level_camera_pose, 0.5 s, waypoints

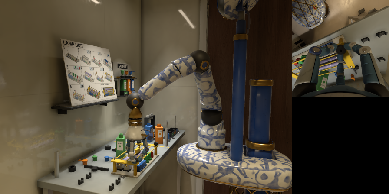R -43 351 965, 1 100 0, -97 1 -25, 20, tips 0 -17 146, 17 9 146, -15 9 146. Base. Camera 430, 0 8 100, 100 0 0
R489588491501600500403501475020t500500500i500500500m500500500 B500500500

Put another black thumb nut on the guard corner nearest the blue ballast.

R489588491501600500440500580005t500514493i483491491m516492492
